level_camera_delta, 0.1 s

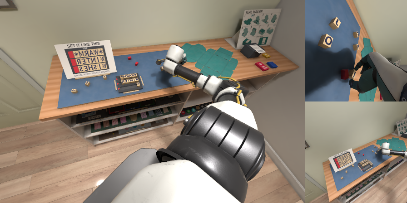R 227 533 632, 50 86 -2, 5 0 100, 17, tips 15 25 124, 15 70 126, 6 43 74, -10 40 66, -22 39 59. Base. Head -47 52. Camera 567, 6 83 56, 100 -7 0

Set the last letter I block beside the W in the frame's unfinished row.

R500500500500500500499t500502500i500497500m500500500l500500500 B500500500
